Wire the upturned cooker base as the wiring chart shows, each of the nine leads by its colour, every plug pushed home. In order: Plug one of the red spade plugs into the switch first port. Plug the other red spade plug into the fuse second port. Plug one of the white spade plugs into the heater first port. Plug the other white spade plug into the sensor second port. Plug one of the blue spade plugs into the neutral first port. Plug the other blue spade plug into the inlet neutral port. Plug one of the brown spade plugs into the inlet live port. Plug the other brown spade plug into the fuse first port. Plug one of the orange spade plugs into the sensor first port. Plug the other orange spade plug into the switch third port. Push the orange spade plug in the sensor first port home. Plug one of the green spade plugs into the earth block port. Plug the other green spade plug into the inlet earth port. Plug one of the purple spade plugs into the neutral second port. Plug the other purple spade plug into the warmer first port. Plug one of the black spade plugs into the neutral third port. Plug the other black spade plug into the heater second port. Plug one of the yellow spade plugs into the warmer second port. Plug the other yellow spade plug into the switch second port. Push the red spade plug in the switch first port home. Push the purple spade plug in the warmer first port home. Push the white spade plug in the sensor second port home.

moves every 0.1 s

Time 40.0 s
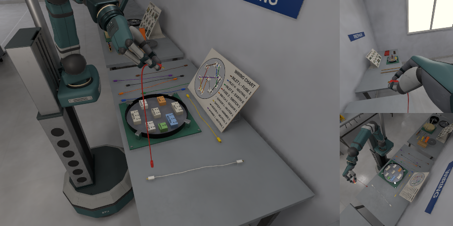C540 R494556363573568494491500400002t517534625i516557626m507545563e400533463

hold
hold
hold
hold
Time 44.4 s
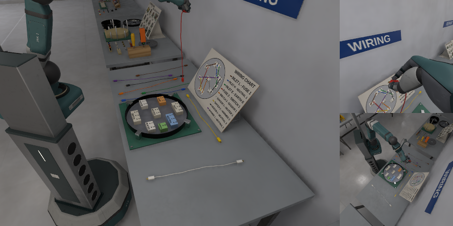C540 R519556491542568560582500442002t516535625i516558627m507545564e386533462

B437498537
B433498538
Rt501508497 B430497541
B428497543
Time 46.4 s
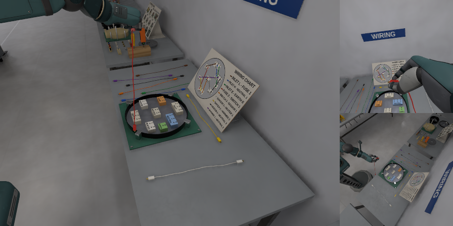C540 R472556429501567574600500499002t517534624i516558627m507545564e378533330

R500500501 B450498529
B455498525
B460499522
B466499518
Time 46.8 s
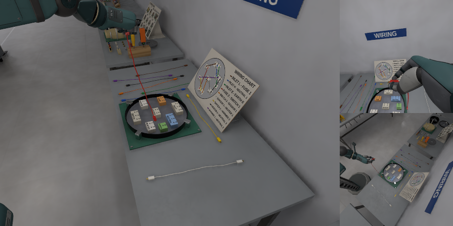C540 R469556419495567574600500506002t517534624i516558627m507545564e383533313

R500500501 B471499516
B477499514
B483499509
B489499506
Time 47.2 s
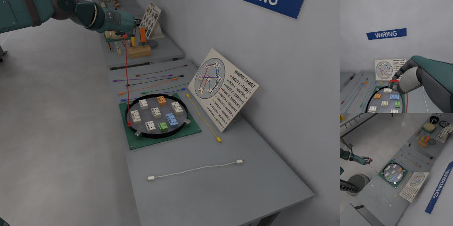C540 R468556414493567573600500509002t517534624i516558627m507545564e386533304

B494499504
hold
hold
B500500500
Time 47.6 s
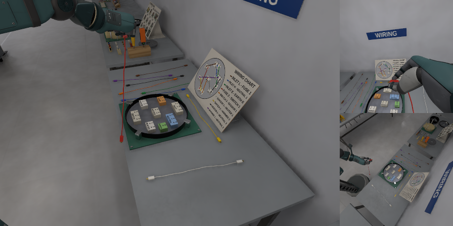C540 R468556414493568573600500510002t517534624i516558627m507545564e387533303

hold
hold
hold
R511501498500502500500
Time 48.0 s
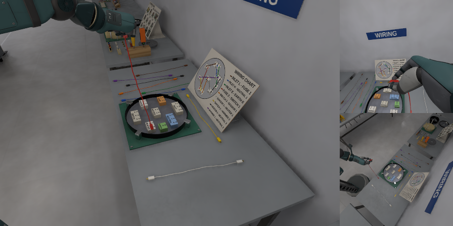C540 R469556414493568573600500509002t517534624i516558627m507545564e387533303

R525501494500504500500
R542502490500506499500
R553503487500508499500
R559503483501509499500t501508498
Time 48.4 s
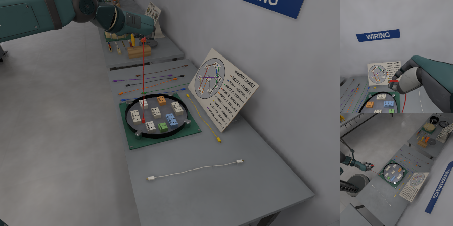C540 R486557410500568574600500500002t517534624i516558627m507545564e393535307

R561503479501510499500t501510497i501489496m500500499
R560503475501510499500t501511497i501487496
R560504473500509499500t501513496i502486495
R558510473500509499500t501514496i502485495m500500499
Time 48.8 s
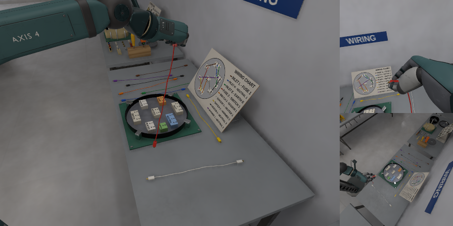C540 R511558401510567573599499487002t517534624i516557626m507545563e405541311

R554517474500508499500t502516495i503484494
R546530478501507499500
R538540483501506499500t501515495
R525547489
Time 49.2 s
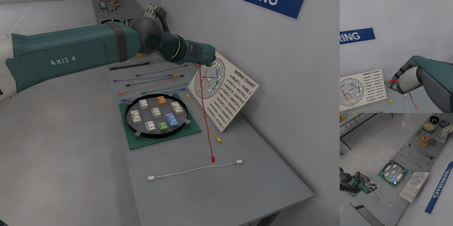C540 R529572393517567573598498479001t517535624i516557626m507545563e415547312

R513547495t501513496i502486495
R502547499t501508498i501490497
R496546502500499500500t501507498i501492497
R490543506t501508498i501491497
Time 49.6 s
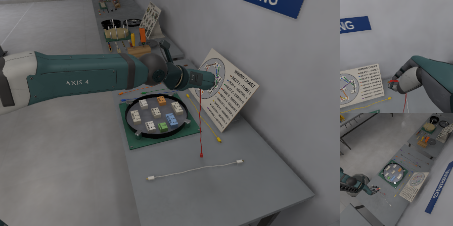C540 R529591393517567572598498479002t517534625i516557626m507545563e417548313

R485539511500497500500t501510497i502489496
R479534515500496500500t500508498i501491498
R476532518499496500500m500500501
R474531519500495500500i501491497
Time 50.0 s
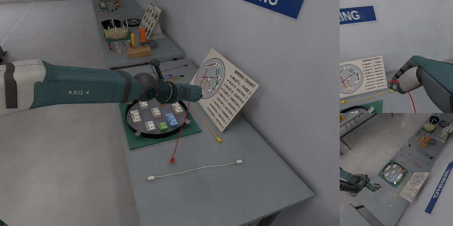C540 R521605399513567573599498484002t517534625i516557627m507545563e416548315

R473531519500495500500
R472530520500495501500
R470530521500495501500
R468529524500494500500
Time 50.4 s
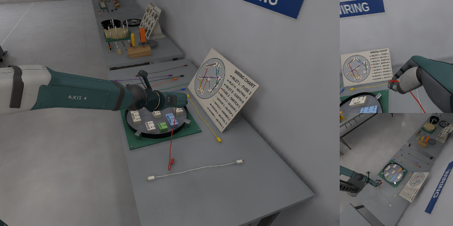C540 R509618407508567574600498491002t517534625i516557626m507545564e414549318

R466528526500493500500
R464527527500493500500
R463527526500493500500
R463528526500493500500
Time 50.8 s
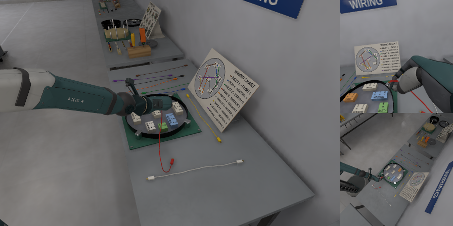C540 R494629418501567574600498501002t517534625i516557626m507545564e412550323

R462529527500493501500
R462530529500492501500
R461530529500492500500
R461531528500492500500
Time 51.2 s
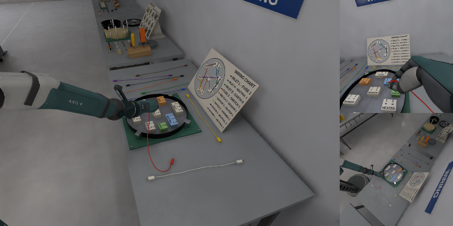C540 R479642429493567574599498511002t517534625i516557626m507545564e410554330

R460530528500492500500
R458529530500492500500
R455528533501491500500
R453527534501491500500
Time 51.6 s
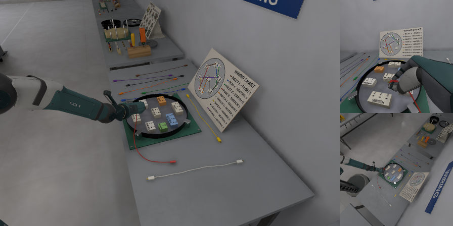C540 R461654442484567573597498523002t517534625i516557626m507545564e408561339

R453527533500491501500
R458528528500492501500t500510497
R466530522500493500500t501512496i502489496
R479534513t501513496i502488496m500500499
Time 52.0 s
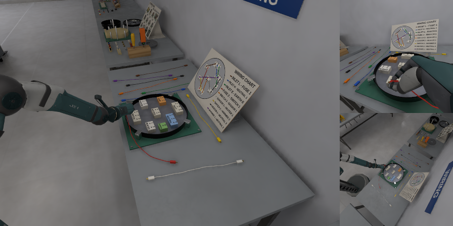C540 R446666452477567570594498533002t517534625i516557626m507545564e404569348

R491535505t501511496i502489496
R498528501t500508498i501492498
R499518500
R500509499m500500501
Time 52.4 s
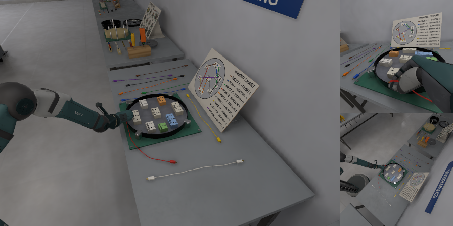C540 R444676453476567570594498534002t516534625i516558627m507545563e405577353

R500504499
hold
R500499500
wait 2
R500502500501500499500t500506498i501492497m500499501
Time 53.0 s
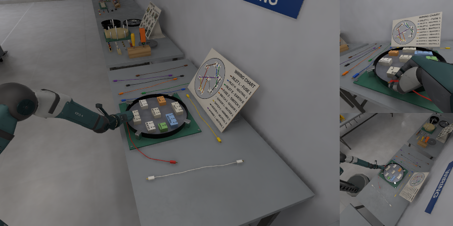C540 R444677453476567570594498534002t516534625i516558627m507545564e405577353

R500504499t500505499i501493498m500499502
R500505499500499499500m500499503
R500505500i501494498
R500506500
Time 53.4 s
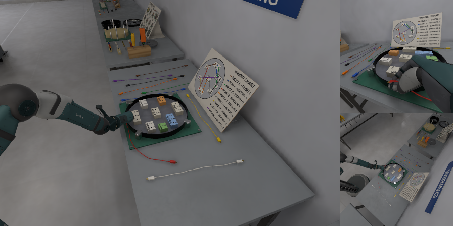C540 R444678453477567570594497534002t516533625i516557626m507544567e406578354

R500506500500500500500
hold
R500501500
hold
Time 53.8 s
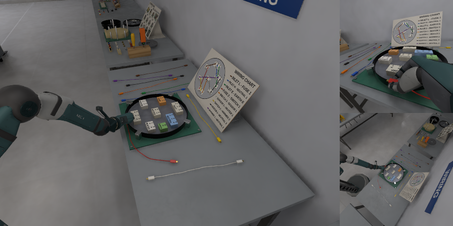C540 R444679453477567571594497534002t516534625i516557626m507544567e406579354

hold
Rt500505498i501496499m500500501
hold
hold
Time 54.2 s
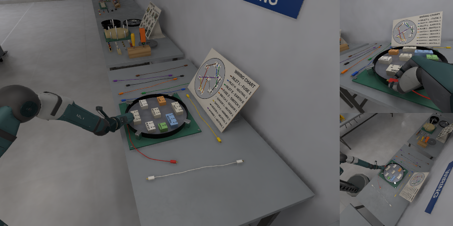C540 R444680453477567570594497534001t517534624i516557626m507544568e406579354

Rm500500501
R500495500t500509498i501492498
R500486500t501511497i501490497m500500498
R499476501499498497500m500500497
